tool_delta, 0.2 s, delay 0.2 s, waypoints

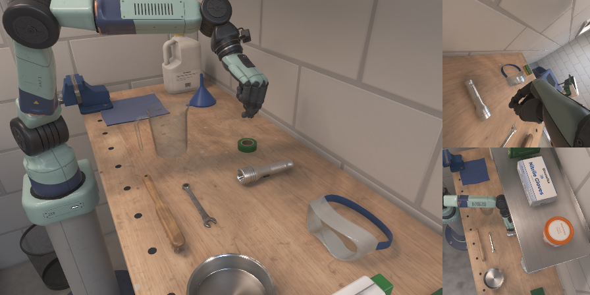R 57 316 699, -11 98 -14, 79 0 -61, 0, tips 14 55 120, 24 51 124, 3 44 121, -10 40 63, -21 39 57. Camera 518, -1 51 86, 100 2 0

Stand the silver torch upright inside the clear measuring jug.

R497498510499505503511t499474505i503516503m503521506r500500498l500500500
